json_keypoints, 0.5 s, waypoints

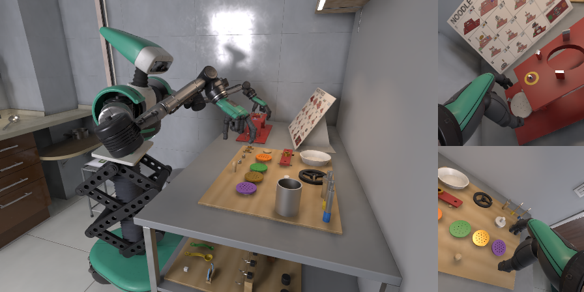R 511 -291 186, 2 0 -100, 92 -40 2, 78, tips 15 2 126, 23 94 126, 6 95 125, -10 40 65, -22 39 59. L 676 482 69, 1 -2 -100, -97 25 -2, 79, tips 15 1 124, 23 -93 126, 6 -94 125, -10 -41 59, -22 -41 54. Base. Camera 488 -1084 447, -5 94 -35, 100 5 0
{"right": {"points": [508.4, -291.9, 305.6, 466.6, -271.8, 184.7, 556.1, -311.1, 186.7], "thumb": [15.3, 1.9, 125.6], "index": [23.4, 94.1, 126.2], "middle": [6.0, 95.1, 125.3], "ring": [-9.7, 40.3, 65.4], "little": [-21.6, 39.3, 58.9]}, "left": {"points": [674.2, 483.6, 189.2, 627.9, 494.2, 68.4, 723.6, 469.0, 70.0], "thumb": [15.0, 0.5, 124.3], "index": [23.4, -93.1, 125.5], "middle": [5.9, -93.9, 125.2], "ring": [-10.1, -41.4, 58.8], "little": [-22.4, -41.4, 53.7]}, "base": [0.0, 0.0, 0.000]}

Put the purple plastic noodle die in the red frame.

{"right": {"points": [539.7, -332.6, 200.8, 501.4, -297.1, 80.5, 579.7, -368.0, 81.0], "thumb": [15.3, -3.8, 124.6], "index": [24.2, 97.0, 125.9], "middle": [6.8, 97.2, 125.3], "ring": [-9.7, 40.5, 66.2], "little": [-21.5, 39.5, 59.9]}, "left": {"points": [624.9, 426.2, 278.7, 580.0, 434.5, 157.2, 677.1, 415.2, 160.4], "thumb": [15.0, -0.1, 124.3], "index": [23.4, -93.4, 125.5], "middle": [5.9, -94.3, 125.2], "ring": [-10.1, -39.3, 64.9], "little": [-21.8, -39.6, 59.3]}}
